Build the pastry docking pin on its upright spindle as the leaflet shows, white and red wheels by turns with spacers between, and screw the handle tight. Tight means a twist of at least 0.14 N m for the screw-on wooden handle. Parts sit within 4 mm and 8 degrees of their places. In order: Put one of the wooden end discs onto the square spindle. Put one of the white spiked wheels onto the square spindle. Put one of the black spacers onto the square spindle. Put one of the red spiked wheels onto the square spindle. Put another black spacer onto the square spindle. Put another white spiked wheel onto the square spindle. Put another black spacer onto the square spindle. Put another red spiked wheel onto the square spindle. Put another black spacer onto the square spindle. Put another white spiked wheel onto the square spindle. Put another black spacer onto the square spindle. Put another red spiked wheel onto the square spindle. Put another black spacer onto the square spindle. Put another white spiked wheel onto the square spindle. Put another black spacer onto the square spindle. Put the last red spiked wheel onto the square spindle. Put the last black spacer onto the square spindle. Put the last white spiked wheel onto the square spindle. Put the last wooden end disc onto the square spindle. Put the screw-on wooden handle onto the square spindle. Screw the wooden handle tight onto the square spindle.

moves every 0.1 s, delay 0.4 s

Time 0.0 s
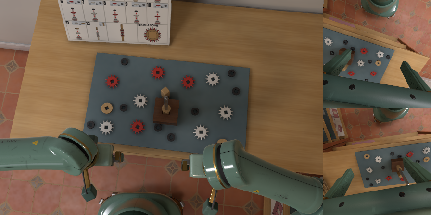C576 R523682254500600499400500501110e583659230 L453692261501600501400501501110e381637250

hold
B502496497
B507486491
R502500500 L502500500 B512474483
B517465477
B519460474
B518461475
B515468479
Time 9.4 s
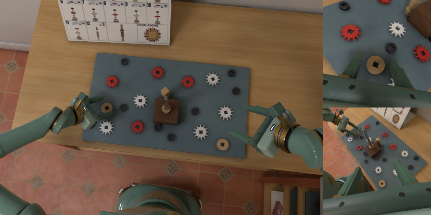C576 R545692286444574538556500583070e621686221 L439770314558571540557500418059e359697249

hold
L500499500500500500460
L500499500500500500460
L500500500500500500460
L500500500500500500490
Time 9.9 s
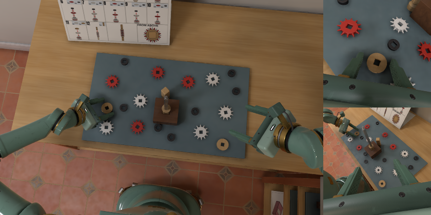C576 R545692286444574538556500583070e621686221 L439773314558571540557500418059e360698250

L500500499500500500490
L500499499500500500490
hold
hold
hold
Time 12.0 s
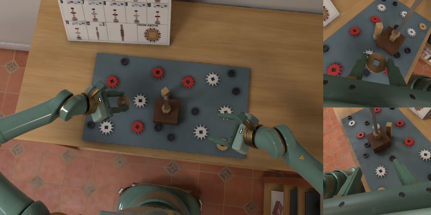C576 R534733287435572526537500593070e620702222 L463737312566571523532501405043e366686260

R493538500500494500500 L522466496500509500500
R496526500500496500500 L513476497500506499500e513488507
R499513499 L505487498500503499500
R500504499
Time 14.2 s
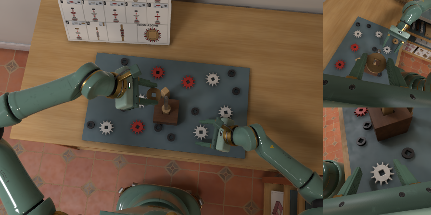C576 R526767287431571515521500598070e613718227 L490708309570571505508500400043e386673276

L500505499
L499501499
hold
hold
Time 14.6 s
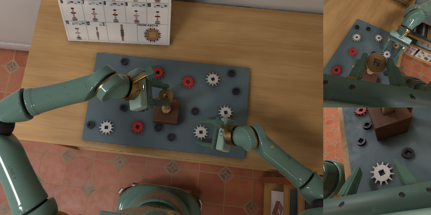C576 R526767287431571515521500598070e613718227 L498711309570571507510500400043e392673279

L500500499
L500501499
L500503498
L500504498
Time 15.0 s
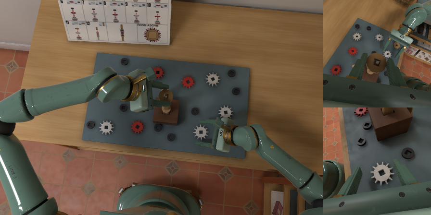C576 R526767287431571515521500598070e613718227 L498712309570571507511500401043e392673279

L499505499
L499505500
L500504500
L500502499
hold
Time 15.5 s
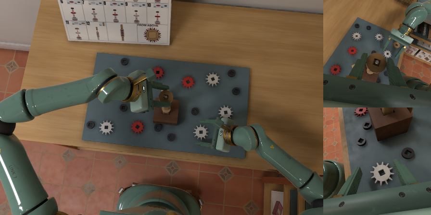C576 R526767287431571515521500598070e613718227 L498714309570571507511500401043e392674279

hold
hold
R502504502 L500510500
R503510504 L500521500
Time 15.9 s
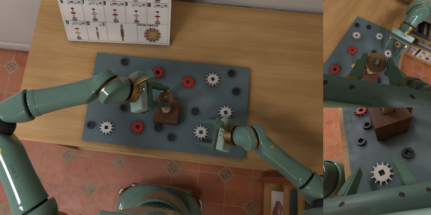C576 R526767287431571515521500598070e613718227 L498716309570571507511500401043e391675279

R502512503 L500533500
R501510501 L500541499e501517503
R500506500 L500544499e502519503
R500502500500501500460 L499543499e501520502
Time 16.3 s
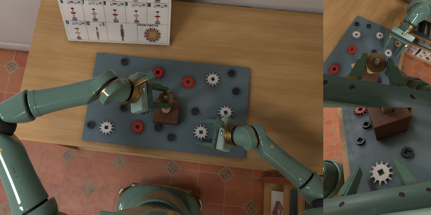C576 R527769288431571515521500598070e613718227 L498719309570571507511500401043e391675280

R500500500500501500460 L499541499e503521502
R500500499500500500460 L500537499e503519502
R500500499500500500490 L500527499e502514501
R500500499500500500490 L500516500e500508500
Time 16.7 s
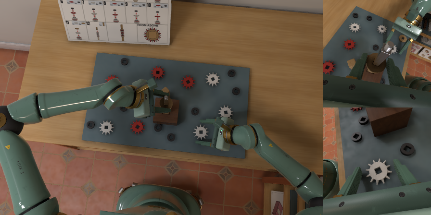C576 R527772289431570515521500598070e612720227 L498736309570571507510500401043e392683281

R500500499500500500490 L499507500e501503500
L499502499500500500516e500501500
Le500499500
hold
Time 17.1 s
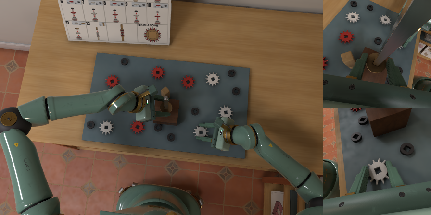C576 R527772289431570516522500598039e612720227 L498750309570571507510500401043e393691282

hold
hold
hold
R499490500 L492494499
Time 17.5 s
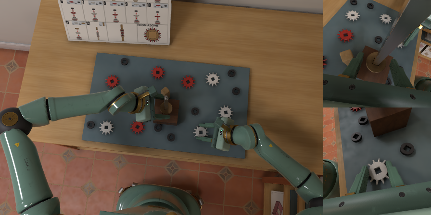C576 R527772289431570515522500598039e612720227 L497752309570571507510500401059e394692282

R498478501 L483490500
R493463505500501500500 L471488508500498500500
R488453508500503500500 L464491518500495500484
R484449510500503500500 L465500531500492500500
R483448511500503500500 L471509540500490500500
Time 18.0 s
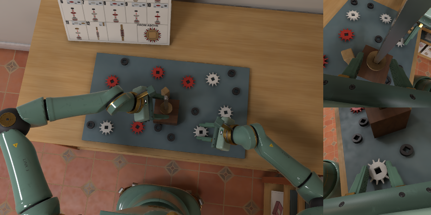C576 R527770289431570515522500598039e612719227 L495750309570571507511500401059e392691281

R483449512500504500500e495482522 L474513545500489500500
R484449512500504501500e493480523 L475513546501489500500
R483448511501503501500 L474514545501489500500
R483448510501503500500 L474514545500488500500
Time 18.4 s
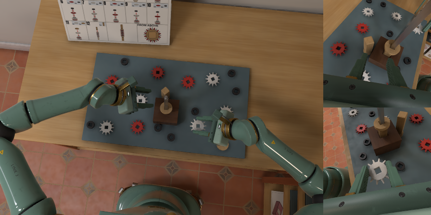C576 R521750292432571518525500597039e612714232 L481748319569571514519500402043e383691276

R483449510500504500500 L474513545500488500500
R484451511500504501500 L474514546501488500500
R488461508500503501500 L475514545501489500500
R492473505 L477514541501489501500
